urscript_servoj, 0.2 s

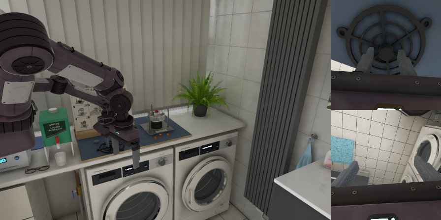R joints -6 132 3 129 -58 29 135, 366 -342 314, 0 0 -100, -9 100 0, 110. L joints 79 30 -112 58 -61 5 41, 581 261 40, 2 1 -100, 98 17 2, 46. Torso joints 904. Base. Camera 55 -948 739, 59 73 -34, 78 -63 0
servoj([-0.0977, 2.3074, 0.0468, 2.2464, -1.0072, 0.5048, 2.3561]) # right
rq_move(0) # right
servoj([1.3810, 0.5161, -1.9465, 1.0053, -1.0656, 0.0842, 0.7227]) # left
rq_move(148) # left
set_torso([0.904])
set_base([0.000, 0.000, 0.0000])

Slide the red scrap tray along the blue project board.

servoj([-0.0966, 2.3067, 0.0459, 2.2472, -1.0074, 0.5043, 2.3560]) # right
servoj([1.4514, 0.5718, -1.9166, 1.1063, -1.1350, 0.0688, 0.7431]) # left
